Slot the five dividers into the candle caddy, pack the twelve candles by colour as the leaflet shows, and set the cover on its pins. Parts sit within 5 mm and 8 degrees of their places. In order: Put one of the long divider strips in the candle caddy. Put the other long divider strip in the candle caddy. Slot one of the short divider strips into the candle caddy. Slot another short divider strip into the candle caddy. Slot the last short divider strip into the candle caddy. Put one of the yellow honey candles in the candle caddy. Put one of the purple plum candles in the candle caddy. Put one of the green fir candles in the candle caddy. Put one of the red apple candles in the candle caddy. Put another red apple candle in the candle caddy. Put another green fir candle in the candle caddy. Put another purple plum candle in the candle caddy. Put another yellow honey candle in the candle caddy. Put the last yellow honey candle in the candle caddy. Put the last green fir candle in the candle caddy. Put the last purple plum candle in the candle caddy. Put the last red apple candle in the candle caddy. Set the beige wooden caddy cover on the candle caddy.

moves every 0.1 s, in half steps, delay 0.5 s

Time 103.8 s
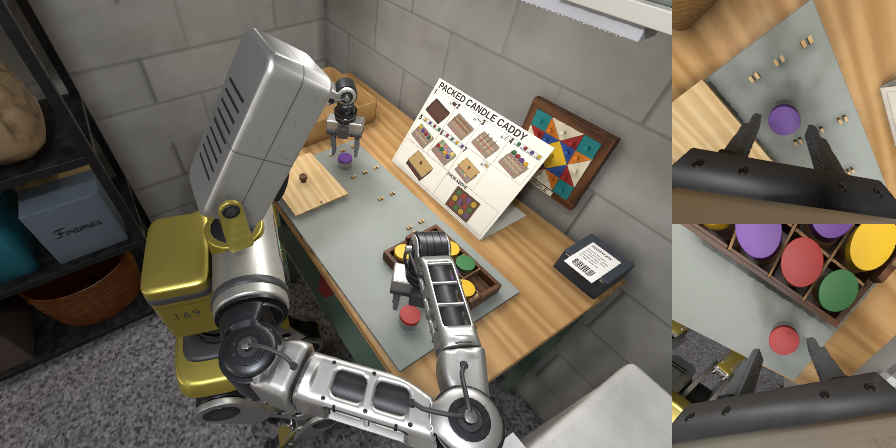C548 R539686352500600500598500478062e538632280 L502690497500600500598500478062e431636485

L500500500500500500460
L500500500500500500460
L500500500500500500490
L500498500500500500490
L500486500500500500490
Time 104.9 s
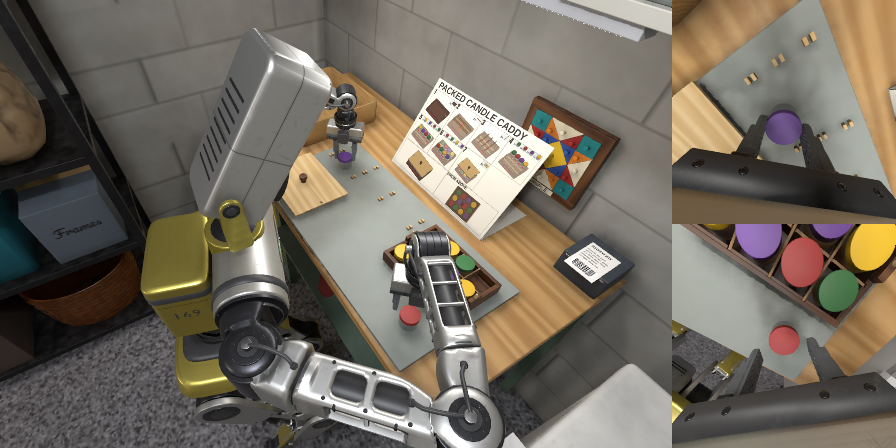C548 R539686352500600500598500478062e538632280 L502692497500600500598500478046e431636485

L564486408e563462497
L570496400e574460492
L573500395e583460486
L574500393e589462478
L574500393e594468471
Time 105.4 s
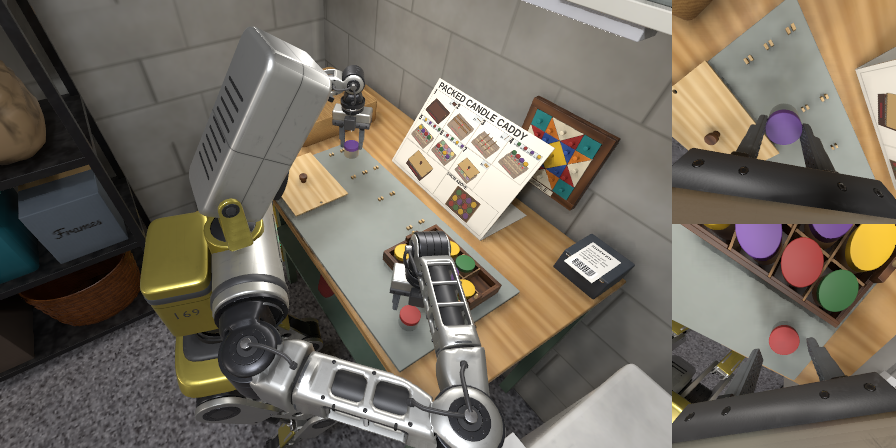C548 R538687352500600500598500478062e538632280 L509676488500600500598500478046e436631486

L575500395e596470462
L575500395e596474454
L574500393e596480445
L574500393e594484438
L575500395e589486428
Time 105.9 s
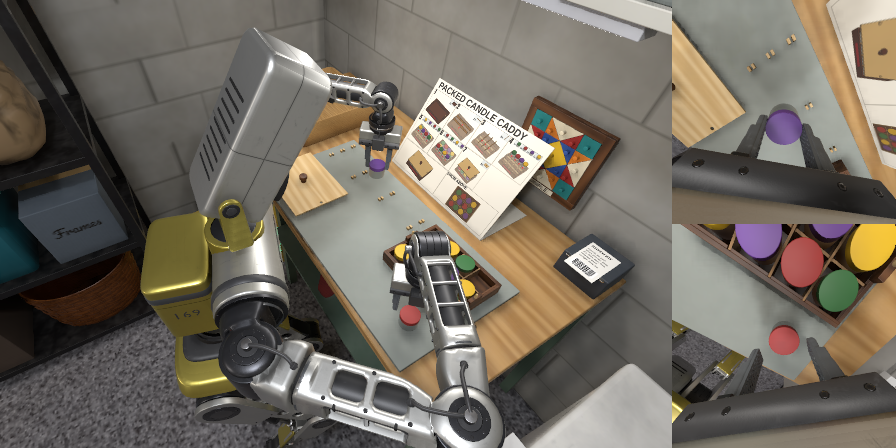C548 R539686352500600500598500478062e538632280 L527675461500600501598501478046e456621482

L573500397
L569504403
L559512415
L541518442
L523520469
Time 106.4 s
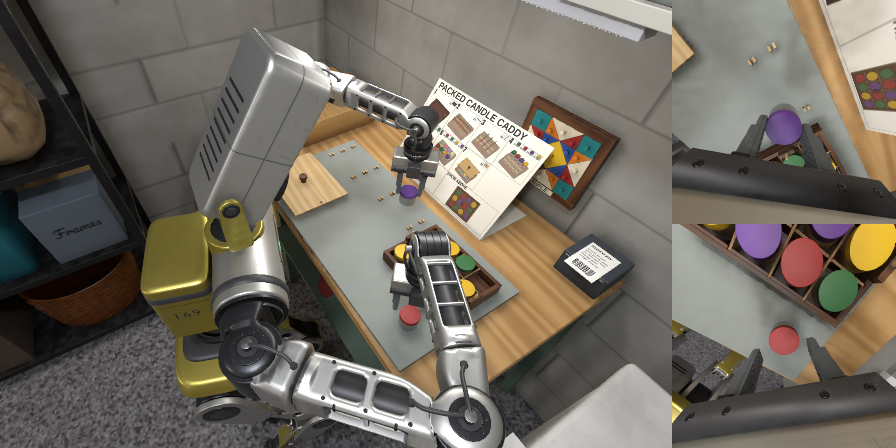C548 R539686352500600500598500478062e538632280 L547675432499600500598501478046e482614469

L510512489
L504504499
hold
hold
R500512502 L500516500
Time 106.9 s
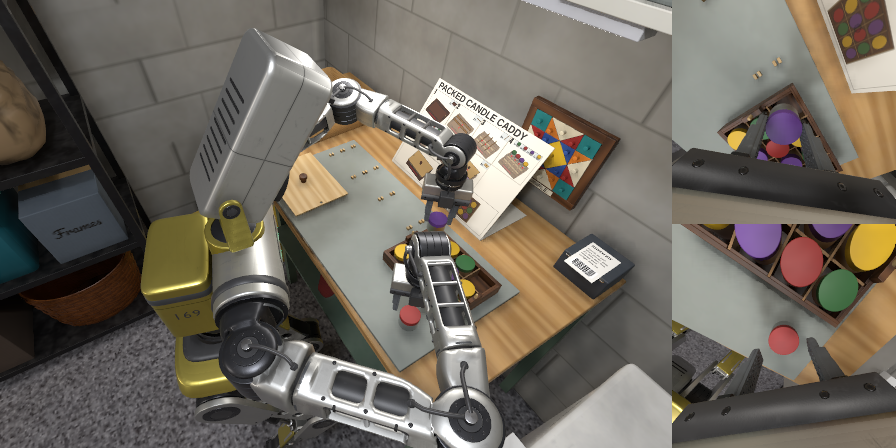C548 R539686352500600500598500478062e538632280 L562678411500600500598501478046e501615450

R500522502 L500536500
R500530502 L500550500
R500530500 L500550500
R500524500 L498540500
R500518500 L498526500
R500510500 L500514500
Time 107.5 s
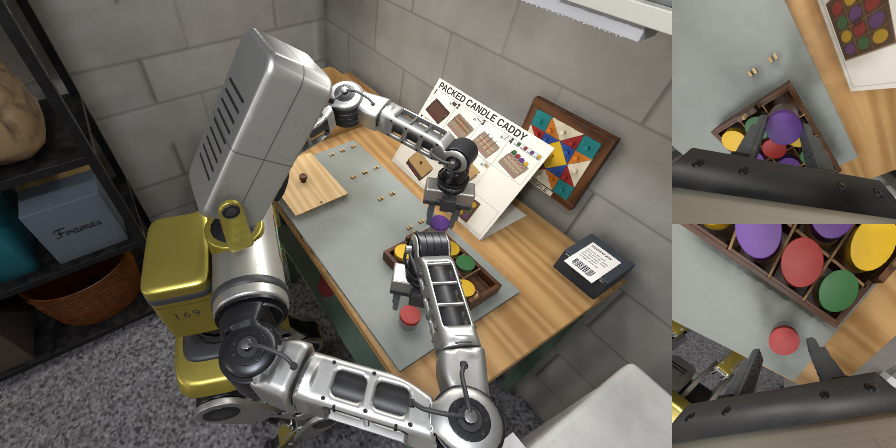C548 R539687353500600500598500478062e538632280 L563680410500600500598500478046e502617449

R500504500500500500460 L500506500500500500514
R500500500500500500460 L500500500500500500508
R500500500500500500460
R500500500500500500490
R500498500500500500490 L500498500
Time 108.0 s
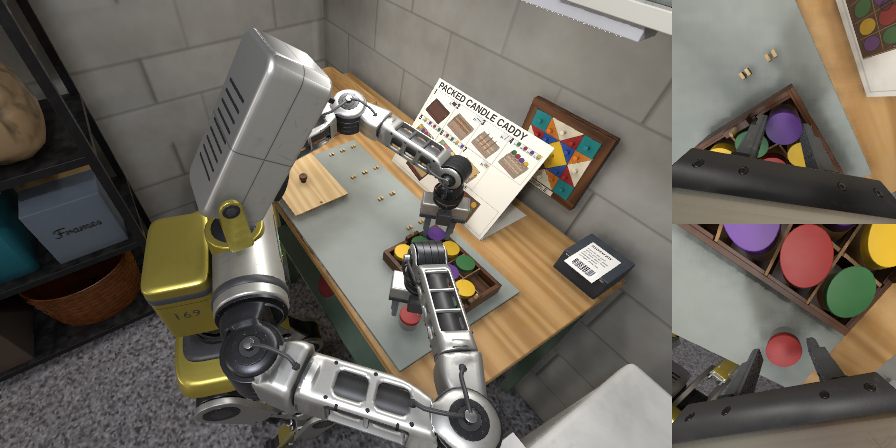C548 R539694353500600500598500478062e538636281 L562691410500600500598500478046e503622449

R500486500500500500490 L500484500
R500466500 L500468500
R504440501 L495450503e490470502
R512422505 L484444510500500500490
R536426520 L454458532500496500500
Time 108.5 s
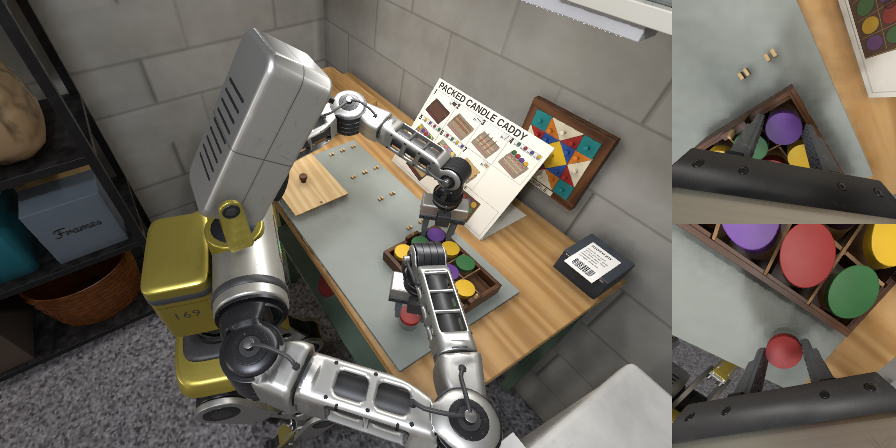C548 R539694353500600500598500478046e538636281 L562692410500600500598500478054e503622449

R562444534 L424480552500492500500
R586468547 L403494567500488500500
R602486553 L392498572498486500500
R611496555 L388500573499486502500e396500579
R613502558 L388502573500484502500e390506571
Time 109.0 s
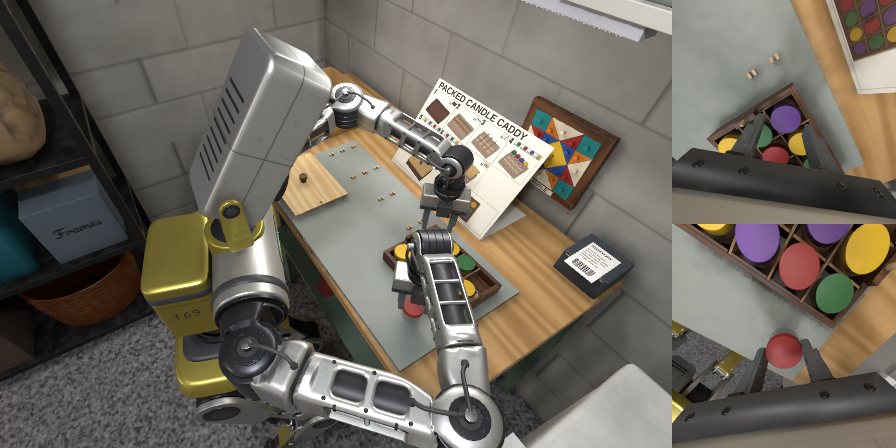C548 R540683353500600500598500478046e538631281 L561683411500600500598500478044e501617450

R606508554 L390502573500484502500e385518561
R595512549 L392502572500482502500
R568518533 L390500573500482502500
R540522519 L388500573500482502500
R518516508 L388500573500482502500
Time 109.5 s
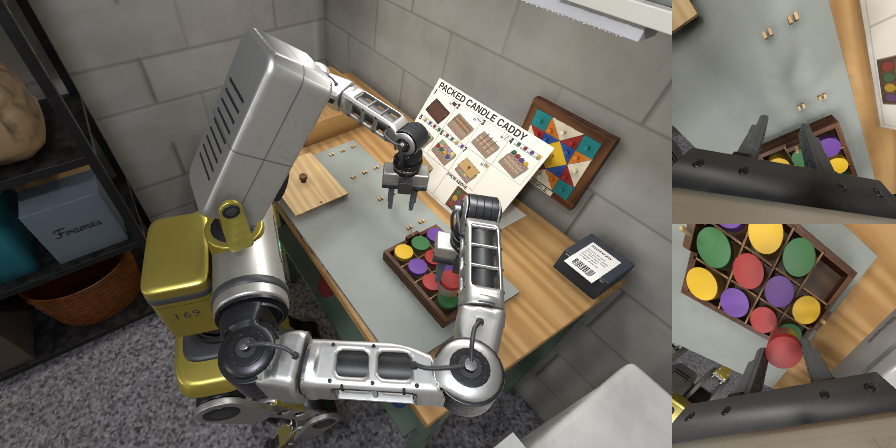C548 R563675365499600500598501478046e541628297 L536680428501600500599499488044e479614471

L389502575500484502500
L387502576500484502500
L388504573500484502500
L396512569500488502500e389580451
L406522562501490504500e403548448
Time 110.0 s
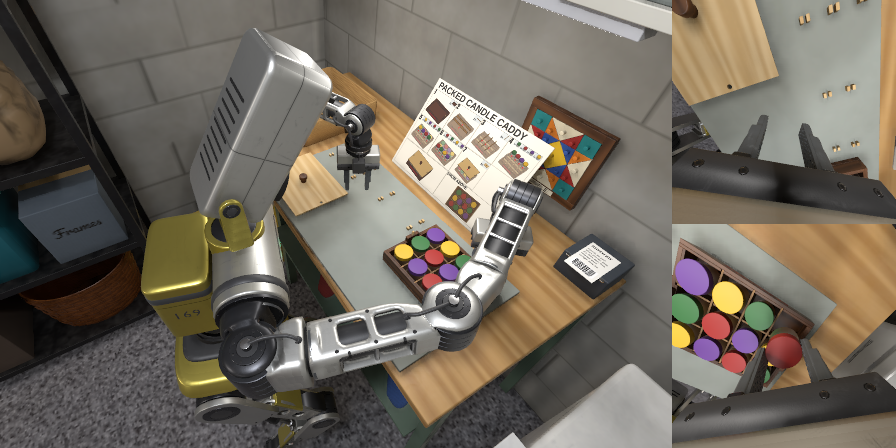C548 R583678376499600500598501478046e540629318 L507680447501600500600499504044e445625485

L433528545e426514459
L461528526502496501500e456494472
L484518512
hold
hold
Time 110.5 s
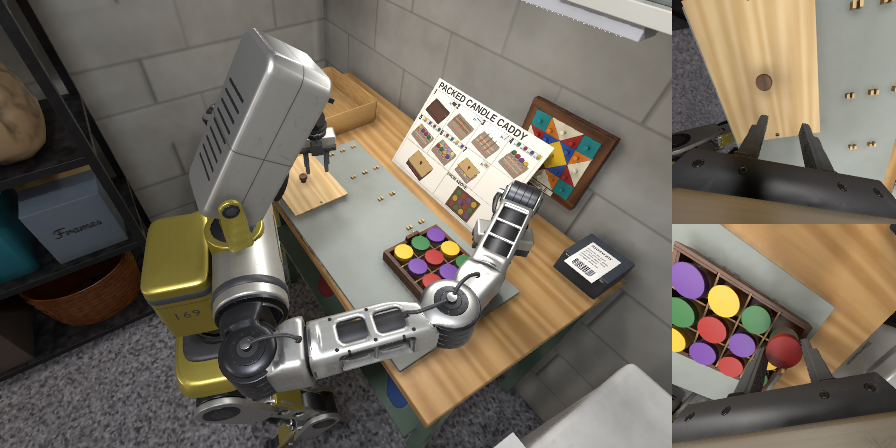C548 R584679376500600500598500478046e540630319 L479681466501600499598499518044e411650479

hold
R500518500
R500536502
R502550501
R502550500
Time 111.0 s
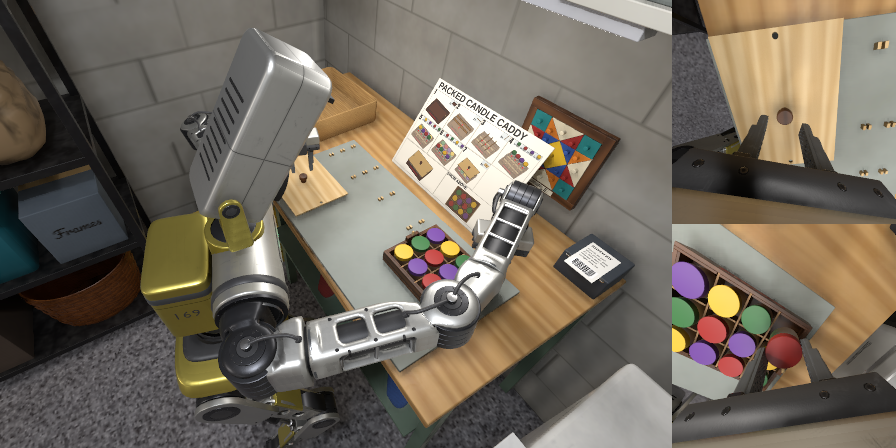C548 R584679376500600500598500478046e540630319 L469686472500600500598500521044e399651472

R500542500
R500526500
R500514500
R500506500500500500514
R500502500500500500508
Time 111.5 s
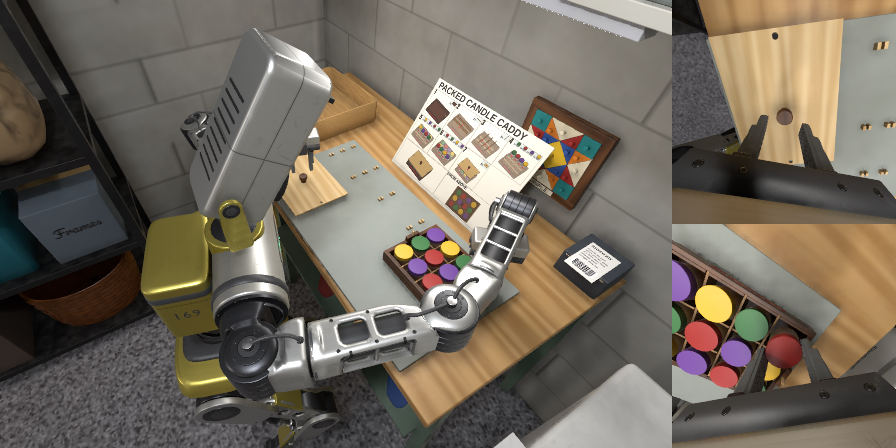C548 R584687376500600500598500478046e540633319 L469686472500600500598500521044e399651472

hold
hold
R500496500
R500484500
R500468498500502500500
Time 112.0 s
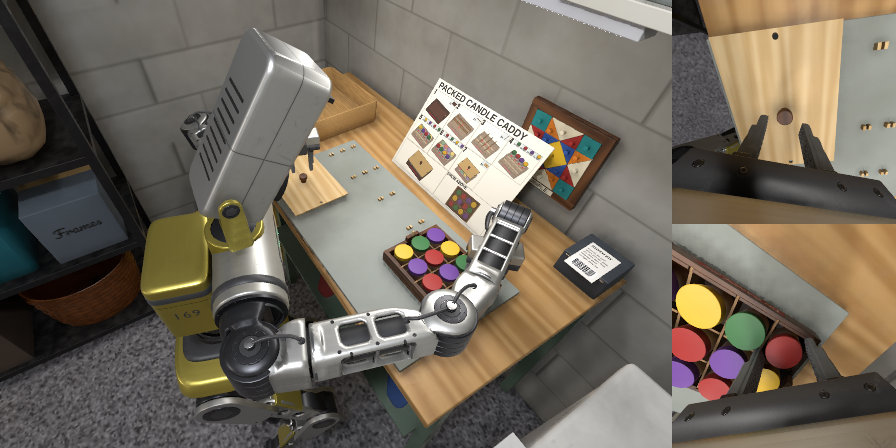C548 R584692376500600500598500478060e540636319 L469686472500600500598500521044e399651472

R499442494500512500500
R499420488500524500500
R498412474500532500500
R496416460500540500500
R494424444500546500500 L500500500
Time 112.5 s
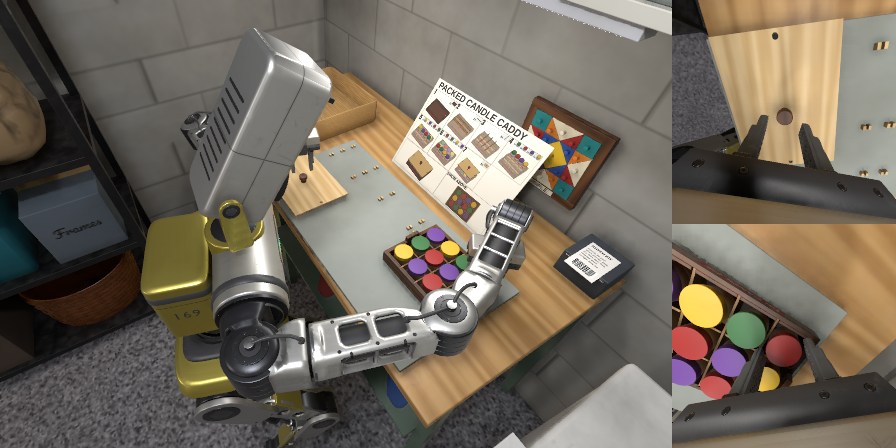C548 R584690376500600500598500478054e540636319 L469686472500600500598500521044e399651472

R493436430500550500500
R491450414500554500500
R489464400500560502500
R488480386499564502500e485488397
R488494377499564502500
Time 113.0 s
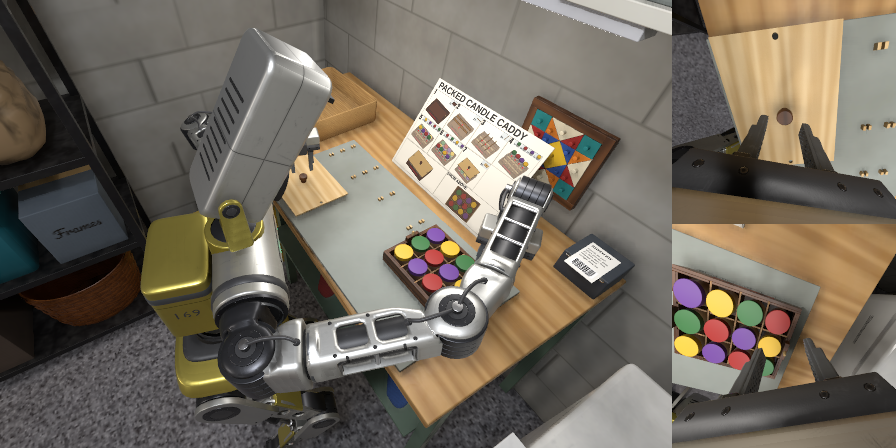C548 R584669369500600500588500452054e540626314 L469686472500600500598500521044e399651472

R489502381500554500500
R490506395500542500500
R492512426499528502500
R496514458499516502500
R498512482
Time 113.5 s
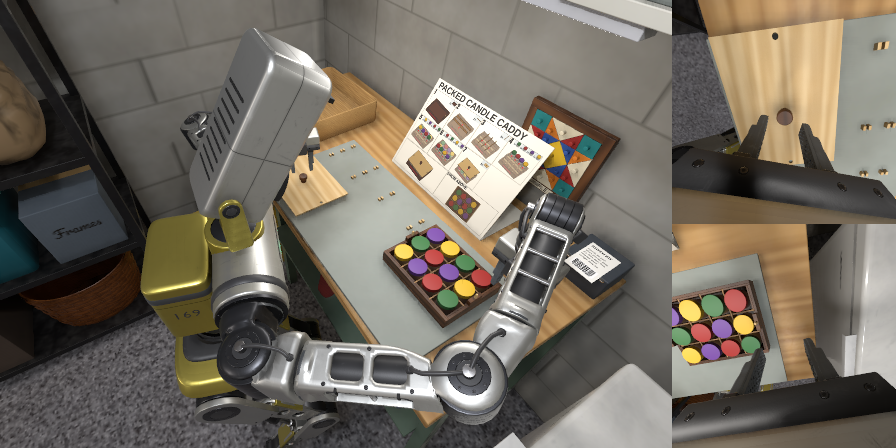C548 R581659343500600500551500414054e539620290 L469686472500600500598500521044e399651472

hold
hold
hold
L500512500e498490499
L502526501e491480498
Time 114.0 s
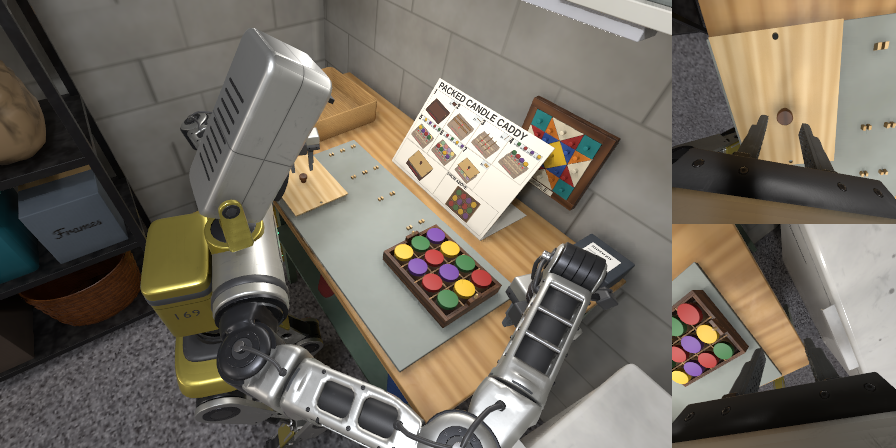C548 R579662323500600500524500403054e533623270 L469686472500600500598500521044e399651472

L502534501
L500532500
L500526500
L500520500
L500512500
L500506500500500500460
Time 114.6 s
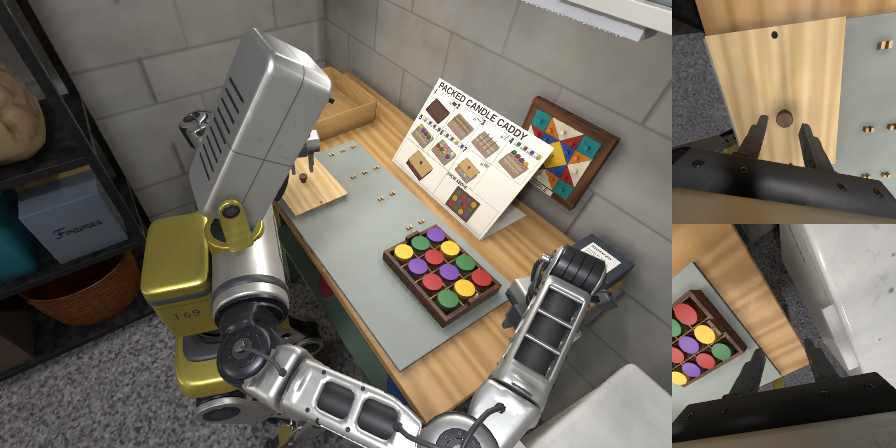C548 R579662323500600500524500403054e532623270 L469689473500600500598500521044e398649472

L500500500500500500460
L500500500500500500460
hold
hold
L500500500500500500475
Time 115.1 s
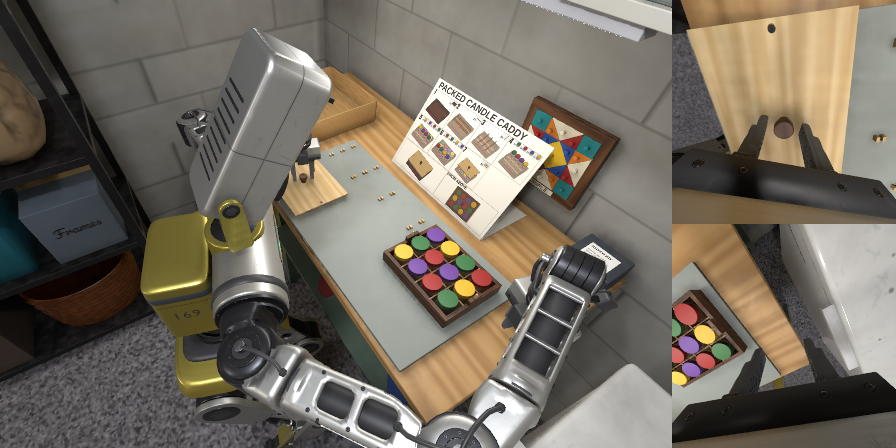C548 R579662323500600500524500403054e532623270 L469695473500600500598500521044e397648471

L500498500
L500486500
L503470497
L512448489
L525432477
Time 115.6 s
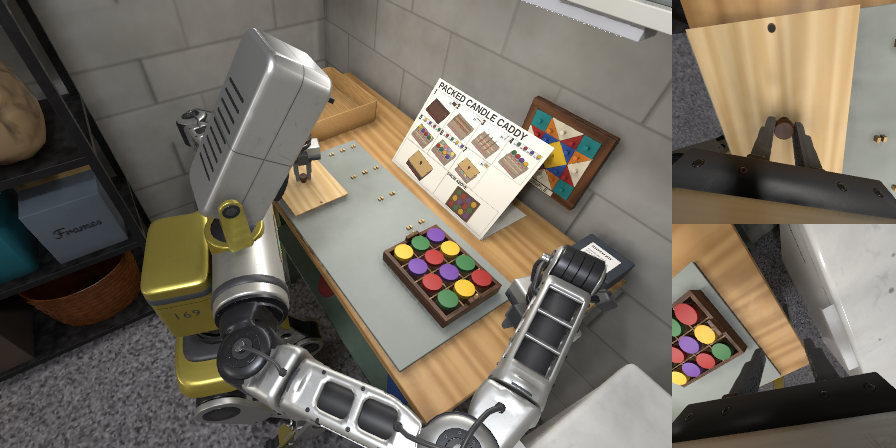C548 R579662323500600500524500403054e532623270 L469695473500600500598500521025e397648471

L540434463
L552448452
L560464444
L567476436
L577488427
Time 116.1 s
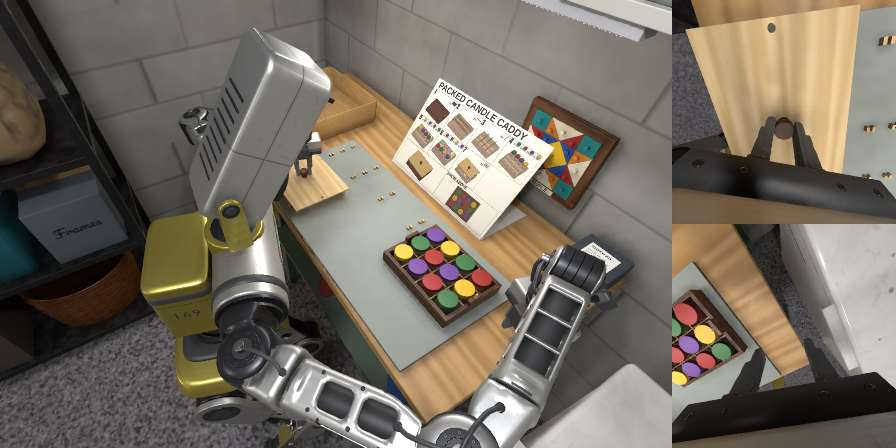C548 R579662323500600500524500403054e532623270 L471687471500600500598500521025e399647472

L585496421
L589498418
L588498416
L590500416
L592500415e629466472
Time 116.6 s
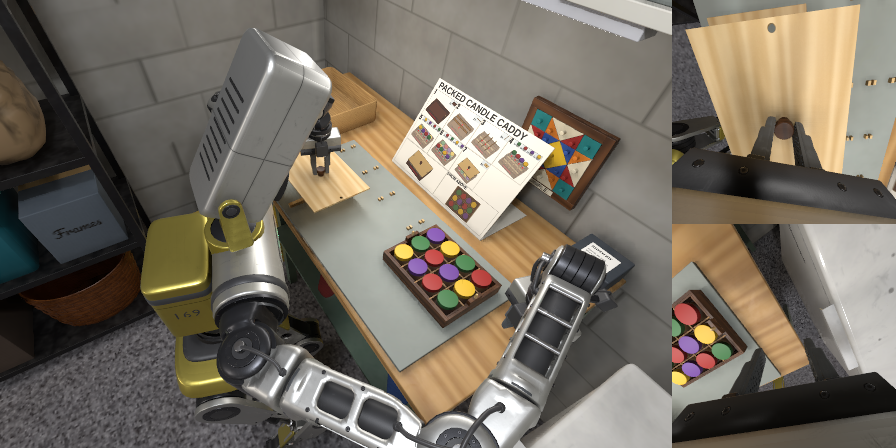C548 R579662323500600500524500403054e532623270 L486676457500600500598500521025e419639483

L592500415
L591498418
L591500418
L593498417
L593498417
